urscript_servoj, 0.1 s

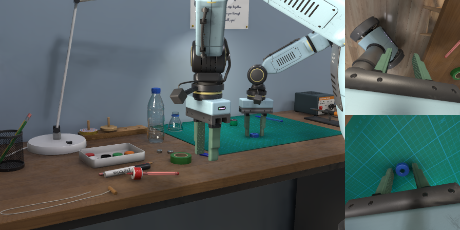R joints 5 100 -36 97 98 -58 71, 297 -581 18, 0 1 -100, 94 34 1, 43. L joints 125 9 -132 112 -63 49 -60, 364 45 115, -1 0 -100, 66 -75 0, 47. Torso joints 193. Camera 209 965 382, 24 -95 -20, -97 -25 1
servoj([0.0821, 1.7400, -0.6266, 1.6931, 1.7031, -1.0126, 1.2444]) # right
rq_move(155) # right
servoj([2.1779, 0.1627, -2.3028, 1.9569, -1.0945, 0.8544, -1.0394]) # left
rq_move(146) # left
set_torso([0.193])

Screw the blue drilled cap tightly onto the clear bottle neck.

servoj([0.0821, 1.7405, -0.6270, 1.6947, 1.7019, -1.0117, 1.2462]) # right
rq_move(165) # right
